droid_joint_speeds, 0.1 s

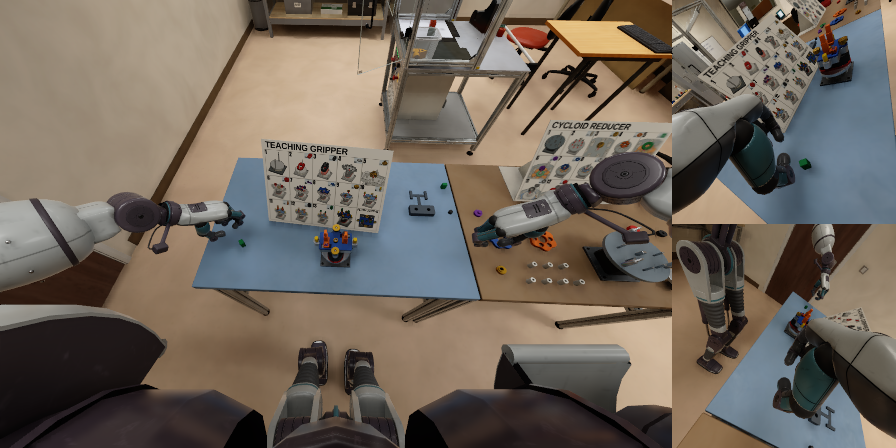R joints 99 97 -113 124 116 -59 -77, 340 -400 219, -1 0 -100, 0 100 0, 13, tips 24 35 133, 26 82 135, 9 54 93. L joints 32 84 -59 119 86 -24 -28, 440 345 107, 5 -6 -100, -62 78 -8, 12, tips 24 -35 133, 26 -81 135, 9 -54 93. Torso joints 565. Base. Head 0 60. Camera 95 0 748, 50 0 -87, 0 -100 0

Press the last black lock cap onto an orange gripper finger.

[0.00, 0.05, 0.01, 0.04, -0.02, 0.00, 0.00, 0.89, 0.000, 0.000, 0.000, 0.000, 0.000, 0.000, 0.000, 0.000, 0.000, -0.02, 0.04, -0.01, 0.04, -0.03, 0.04, 0.02, 0.90, 0.000, 0.000, 0.000, 0.000, 0.000, 0.000, 0.000, 0.000, 0.000, 0.000, 0.005, 0.000, 0.00, 0.00, 0.00]
